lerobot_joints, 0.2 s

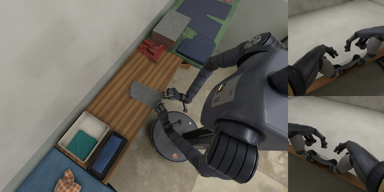R joints 16 26 -105 68 68 95 -35, 326 -55 21, 86 47 -17, 15 8 98, 52, tips 15 13 124, 24 80 125, 6 81 125, -10 41 66, -22 39 60. L joints -21 3 -25 66 -6 72 -1, 326 19 20, 87 -46 -17, -15 8 -98, 52, tips 15 -14 124, 24 -81 125, 6 -81 125, -10 -40 66, -21 -39 60. Torso joints 797. Base. Camera 305 348 876, 15 -35 -92, -85 -52 7
{"right_j1.pos": 16.2, "right_j2.pos": 26.2, "right_j3.pos": -104.7, "right_j4.pos": 68.0, "right_j5.pos": 67.7, "right_j6.pos": 95.2, "right_j7.pos": -34.9, "right_grip.pos": 54, "right_thumb_x.pos": 15.2, "right_thumb_y.pos": 13.5, "right_thumb_z.pos": 124.3, "right_index_x.pos": 23.8, "right_index_y.pos": 80.4, "right_index_z.pos": 125.3, "right_middle_x.pos": 6.3, "right_middle_y.pos": 81.0, "right_middle_z.pos": 125.0, "right_ring_x.pos": -10.0, "right_ring_y.pos": 40.5, "right_ring_z.pos": 65.7, "right_little_x.pos": -21.5, "right_little_y.pos": 38.6, "right_little_z.pos": 59.5, "left_j1.pos": -21.0, "left_j2.pos": 3.4, "left_j3.pos": -24.6, "left_j4.pos": 65.7, "left_j5.pos": -6.3, "left_j6.pos": 71.5, "left_j7.pos": -1.2, "left_grip.pos": 54, "left_thumb_x.pos": 15.3, "left_thumb_y.pos": -13.5, "left_thumb_z.pos": 124.5, "left_index_x.pos": 24.0, "left_index_y.pos": -80.6, "left_index_z.pos": 125.4, "left_middle_x.pos": 6.3, "left_middle_y.pos": -80.9, "left_middle_z.pos": 125.4, "left_ring_x.pos": -9.8, "left_ring_y.pos": -40.4, "left_ring_z.pos": 65.9, "left_little_x.pos": -21.1, "left_little_y.pos": -38.9, "left_little_z.pos": 59.5, "t1.pos": 796.9, "forward.pos": 0.0, "left.pos": 0.0, "turn_left.pos": 0.0}

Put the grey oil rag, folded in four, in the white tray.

{"right_j1.pos": 16.3, "right_j2.pos": 26.9, "right_j3.pos": -104.6, "right_j4.pos": 69.7, "right_j5.pos": 67.4, "right_j6.pos": 94.8, "right_j7.pos": -35.7, "right_grip.pos": 48, "right_thumb_x.pos": 14.3, "right_thumb_y.pos": 13.5, "right_thumb_z.pos": 124.3, "right_index_x.pos": 23.8, "right_index_y.pos": 79.4, "right_index_z.pos": 125.3, "right_middle_x.pos": 6.3, "right_middle_y.pos": 80.0, "right_middle_z.pos": 125.0, "right_ring_x.pos": -10.0, "right_ring_y.pos": 40.5, "right_ring_z.pos": 66.7, "right_little_x.pos": -21.5, "right_little_y.pos": 39.6, "right_little_z.pos": 59.5, "left_j1.pos": -21.8, "left_j2.pos": 3.7, "left_j3.pos": -24.6, "left_j4.pos": 67.8, "left_j5.pos": -6.3, "left_j6.pos": 70.4, "left_j7.pos": -1.2, "left_grip.pos": 49, "left_thumb_x.pos": 15.3, "left_thumb_y.pos": -12.5, "left_thumb_z.pos": 124.5, "left_index_x.pos": 23.9, "left_index_y.pos": -79.6, "left_index_z.pos": 125.4, "left_middle_x.pos": 6.3, "left_middle_y.pos": -78.9, "left_middle_z.pos": 125.4, "left_ring_x.pos": -9.9, "left_ring_y.pos": -39.4, "left_ring_z.pos": 65.9, "left_little_x.pos": -21.1, "left_little_y.pos": -39.9, "left_little_z.pos": 59.5, "t1.pos": 796.9, "forward.pos": 0.0, "left.pos": 0.0, "turn_left.pos": 0.0}
